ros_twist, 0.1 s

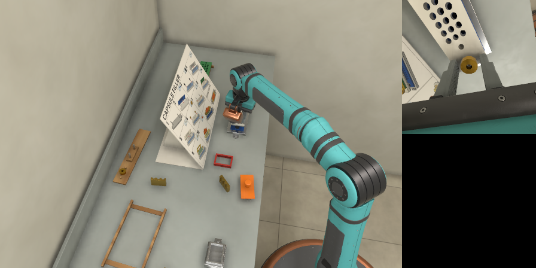R 331 -613 75, 0 0 -100, -88 48 0, 34. Base. Camera 550 377 1185, -4 -64 -77, -100 6 1

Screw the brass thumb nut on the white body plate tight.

twist: {linear: {x: 0.009, y: 0.003, z: 0.008}, angular: {x: 0.00, y: 0.01, z: 1.99}}
gripper: {position: 0.013}
cmd_vel: {linear: {x: 0.000, y: 0.000}, angular: {z: 0.00}}
